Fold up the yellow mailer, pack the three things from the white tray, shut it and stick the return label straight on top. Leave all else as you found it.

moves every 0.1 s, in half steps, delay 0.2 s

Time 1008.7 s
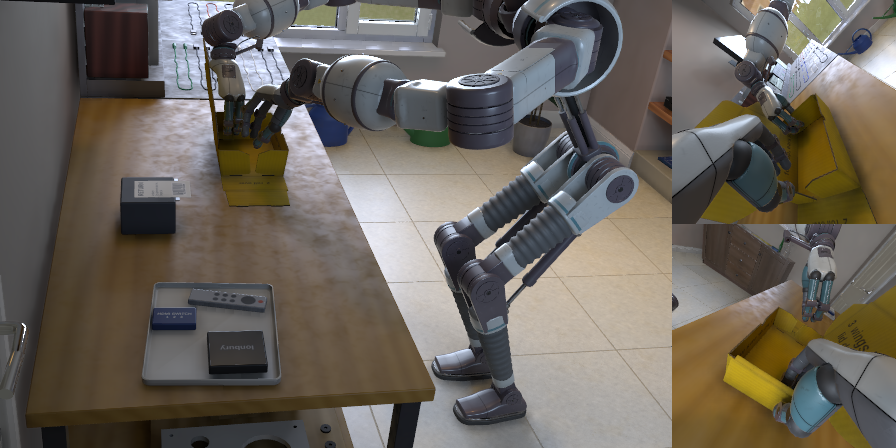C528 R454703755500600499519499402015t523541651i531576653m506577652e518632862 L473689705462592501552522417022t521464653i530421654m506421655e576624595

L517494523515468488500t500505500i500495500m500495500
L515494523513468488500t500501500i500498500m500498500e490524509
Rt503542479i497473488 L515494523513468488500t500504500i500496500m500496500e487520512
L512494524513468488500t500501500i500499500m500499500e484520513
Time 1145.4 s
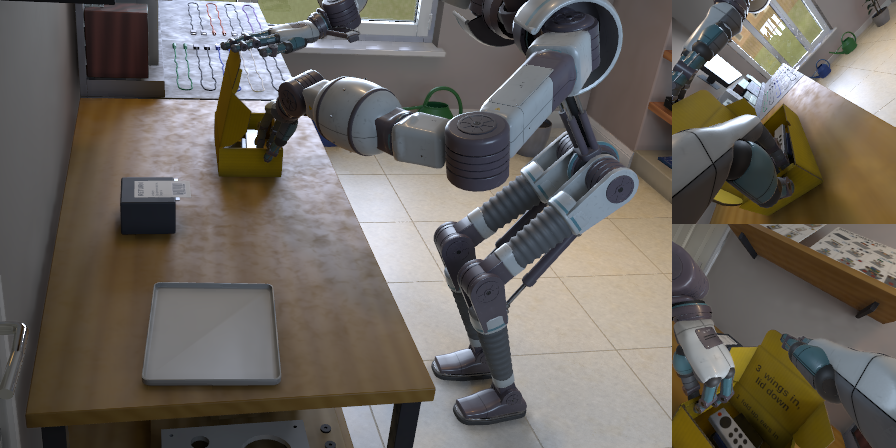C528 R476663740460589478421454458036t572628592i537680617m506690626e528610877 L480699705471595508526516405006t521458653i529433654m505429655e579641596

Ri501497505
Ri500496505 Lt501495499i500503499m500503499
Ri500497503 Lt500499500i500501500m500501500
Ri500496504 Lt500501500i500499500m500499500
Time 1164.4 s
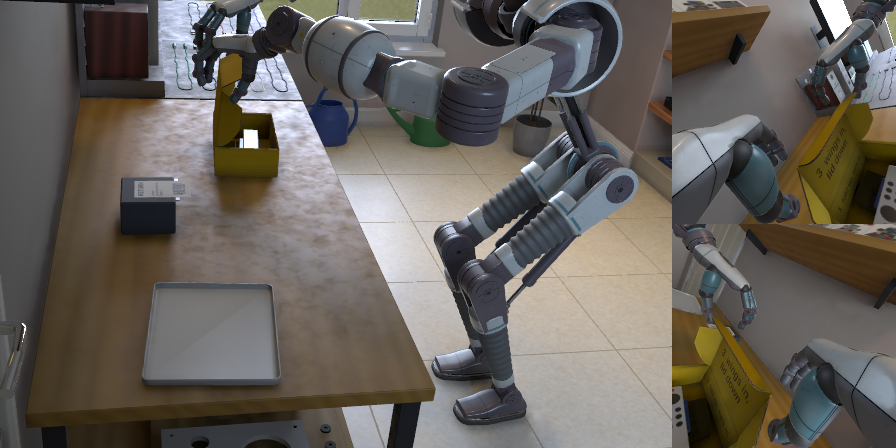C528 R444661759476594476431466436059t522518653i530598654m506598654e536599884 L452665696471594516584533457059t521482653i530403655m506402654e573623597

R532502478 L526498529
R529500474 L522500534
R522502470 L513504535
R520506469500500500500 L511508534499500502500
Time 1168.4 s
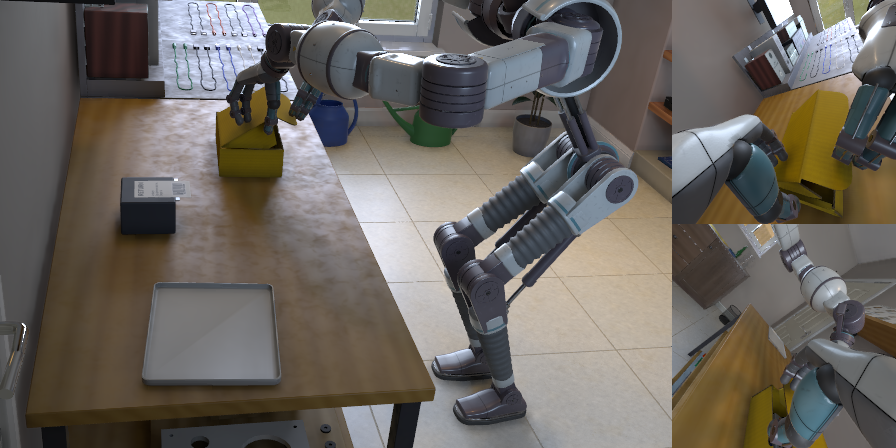C528 R498680731462585465501462408059t522518653i530598654m506598654e533612883 L472681707501600501574500433058t521482653i529404654m506402654e565616603

Li501499500
R498502499
R498500499
R498500499
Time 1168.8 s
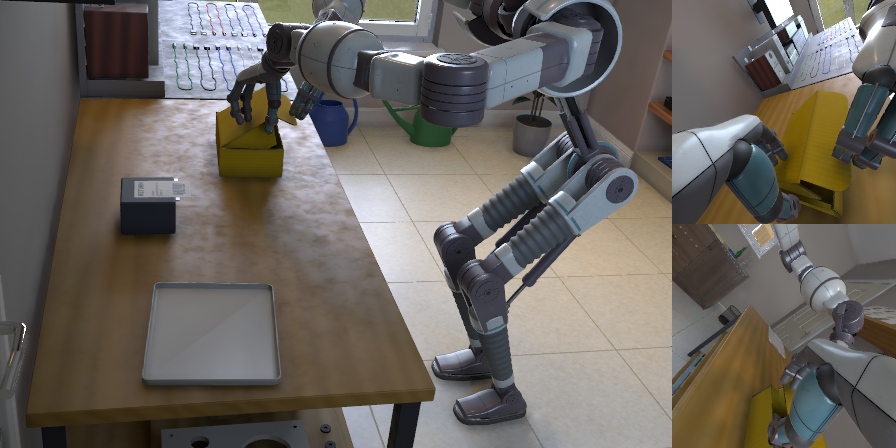C528 R498680731462585464501462408059t522518653i530598654m506598654e533612883 L472681707501600501574500433058t521482653i530403654m506402654e565616603

Li500499500
hold
Li500499501
R497514501
R493538502 L500502500
R484550503 L502504501
R477544500
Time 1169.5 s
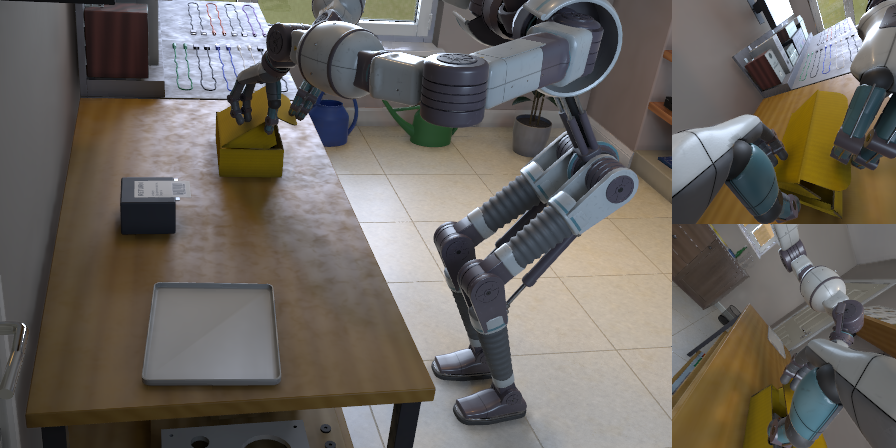C528 R497682731462585464501462408060t522518653i530598654m506598654e533615883 L472681707501600501574500433059t521482653i530402655m506402654e565616603

R469528497m499499500 L502504501i500500499
R468518494
R472512496
R484506498 L500502500
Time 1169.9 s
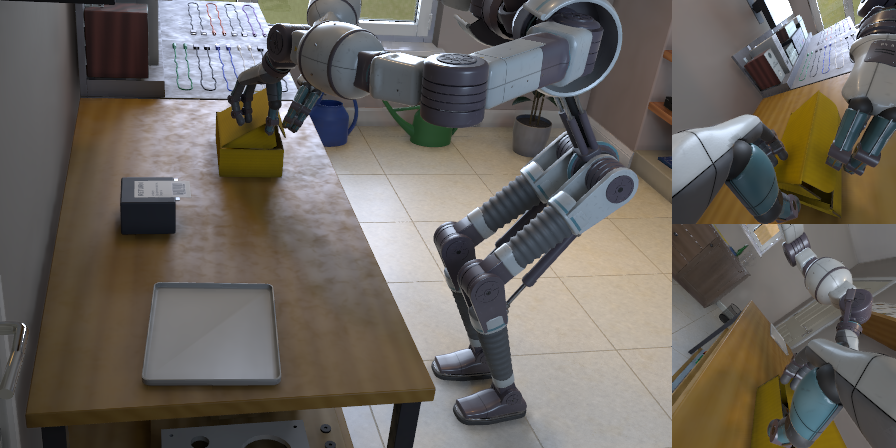C528 R492689731462585464501461408060t522518653i530598654m506599654e531618881 L473682707501600500574500433059t521482653i530402655m506402654e565616603

Li500501500
hold
Li500502500
R496504500 L502506501
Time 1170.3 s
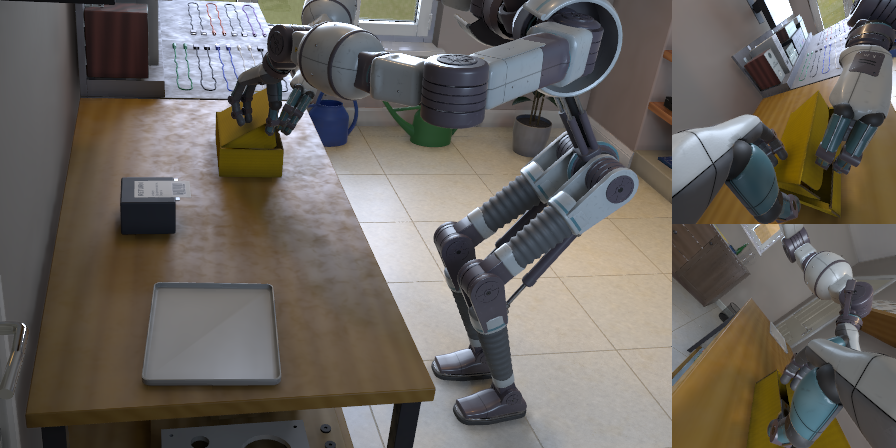C528 R490690731462585464501461408060t522518653i530598654m506598654e530618880 L473682707501600500574500433059t521482653i530401654m506402654e565616603

R495510502 L506514502
R499512502 L510520502
R506508502 L512526502i500502501
R516502504 L514530503
R526496505 L515532501
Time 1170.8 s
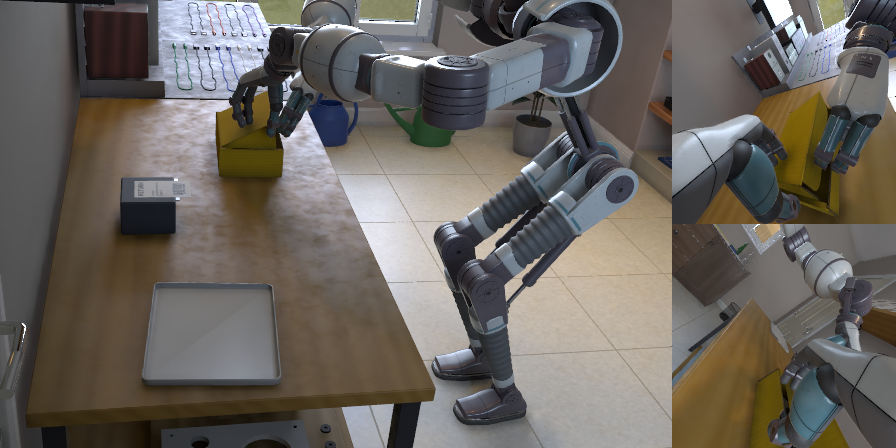C528 R490692731462585464501462408059t522518653i530598654m506597654e530619880 L474684707500600501574500433059t521482653i529402654m506402654e566617602

R535486521m499501501 L513534500
R541472550 L510534502i501502500
R537470556m500501500 L507530503
R522482534 L506524502i501503499
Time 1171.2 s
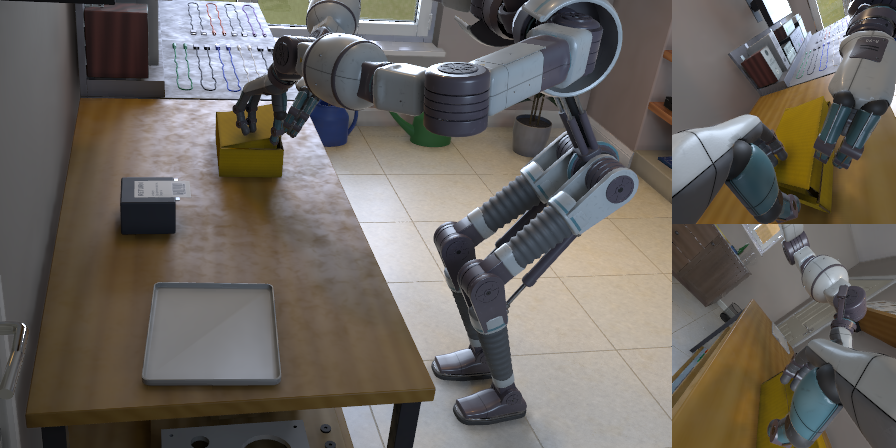C528 R495691734461585464501462408059t522518653i530598654m505598655e536619886 L476690708500600501574500433059t521482653i529401655m506402654e566621601

L502522501
L499524497e497502503
L499522497i500499500
hold
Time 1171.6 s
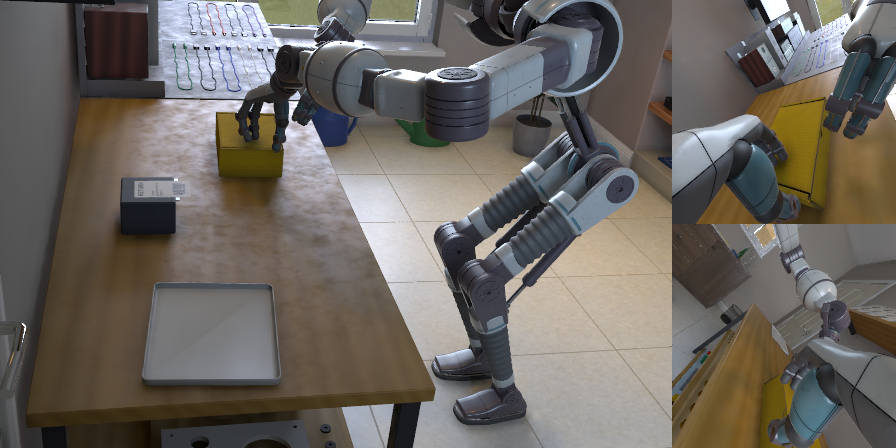C528 R500687740461585464501461408060t522518653i530598654m505598655e540616889 L477693708500600501574501433057t521482653i530404654m506403654e566622602

Lm500498501
Li500498501m500498502
Li500497501
R491494512 L501508496
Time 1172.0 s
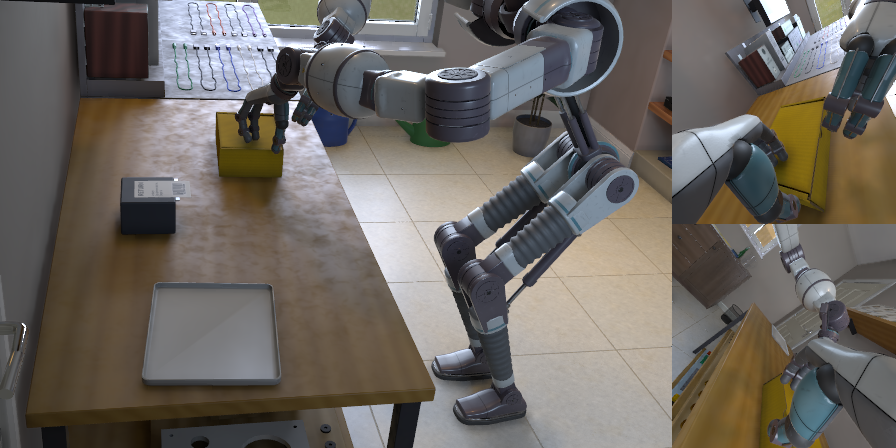C528 R500687740461585464501462408060t522518653i530598654m505598655e540616889 L477694708499600502574502433057t521482653i530404654m506403653e567622601

R482482532 L503486493i500496501
R474470548e531448524 L502464490i500497500m500498501
R474468546t500501500i500499500m501499500e529444519 L502454490i500500499m500500501e503482499
R481478534503500499500t500507500i500496500m501498500e518450509 L504464489498500499500m500501499e506480496
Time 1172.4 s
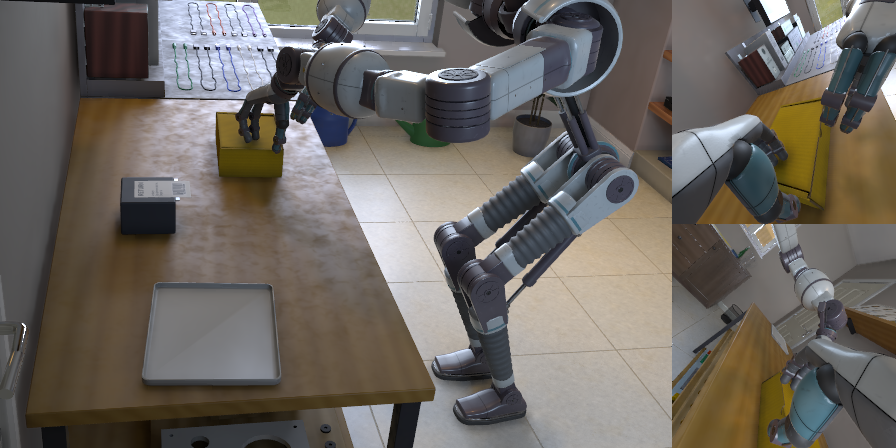C528 R497685744461585464501461408060t522518653i530598654m505598655e544610892 L478692707500600501574501433060t521482653i530401655m506401655e568620601

R486488520503500497500t500501500i500499500m500499500e503456497 L507484486i500501500e509484493
R486494514504500495500e498456493 L504492482
R485490512503500497500 L504492484
R487490512503500497500 L506492485
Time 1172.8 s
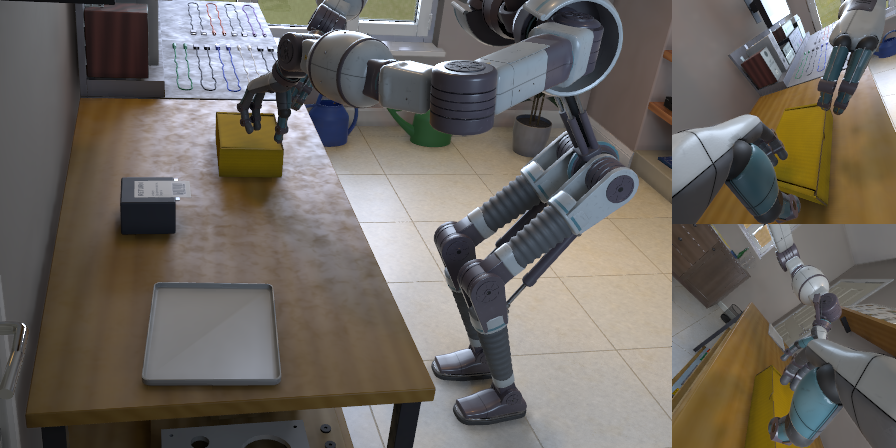C528 R494681751462586465501462407055t522521653i530596654m506597655e546601893 L479686705500600500574500433059t521482653i530402654m506402654e570617599

R491490514503500497500e496444483 L506490485
R488490515e499444485 L506490485
R483492517503502499500 L506492485
R481492516505502498500 L506492485
